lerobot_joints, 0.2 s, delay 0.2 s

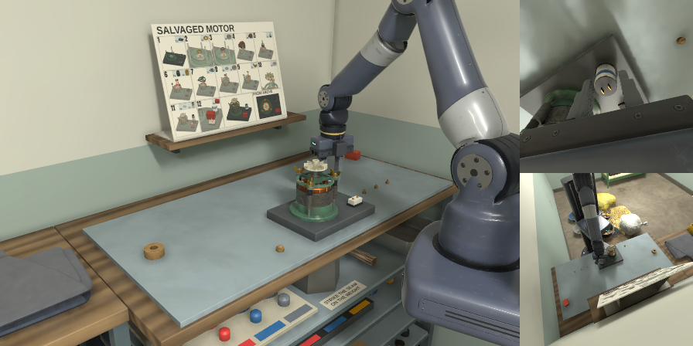R joints 28 38 94 0 48 6, 444 -201 86, 0 -1 -100, -56 -83 0, 37. Torso joints 534. Base. Camera 60 850 514, 47 -81 -35, -87 -50 0
{"j1.pos": 27.5, "j2.pos": 38.0, "j3.pos": 93.7, "j4.pos": -0.3, "j5.pos": 47.9, "j6.pos": 6.5, "grip.pos": 34, "t1.pos": 534.4, "forward.pos": 0.0, "left.pos": 0.0, "turn_left.pos": 0.0}

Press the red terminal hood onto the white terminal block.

{"j1.pos": 27.5, "j2.pos": 31.0, "j3.pos": 90.6, "j4.pos": -0.2, "j5.pos": 58.0, "j6.pos": 6.5, "grip.pos": 34, "t1.pos": 534.5, "forward.pos": 0.1, "left.pos": 0.1, "turn_left.pos": 0.0}
